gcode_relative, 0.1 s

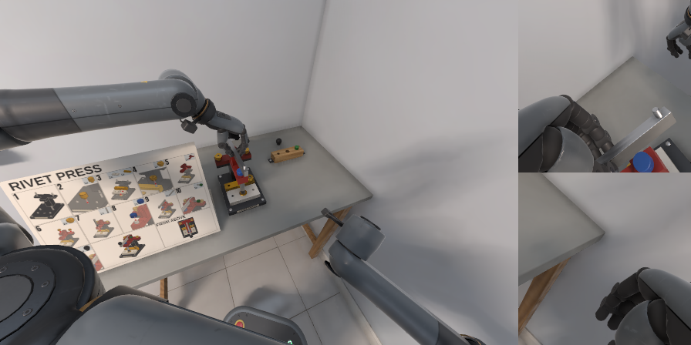R 428 -219 779, 3 0 -100, 70 -72 2, 34, tips 17 22 123, 26 72 125, 6 72 124, -13 40 67. L 511 190 995, 0 0 -100, -58 81 0, 6, tips 18 -38 121, 25 -60 124, 6 -60 123, -14 -43 57. Base. Head 14 46. Camera 129 19 1334, 67 17 -72, 24 -97 0

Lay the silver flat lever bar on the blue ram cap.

T1 G91 G1 X0.0 Y0.0 Z0.0 A0.0 B0.0 C0.0 S34.0
T2 G91 G1 X-2.3 Y-3.3 Z-3.7 A-0.1 B-0.1 C-0.7 S0.0
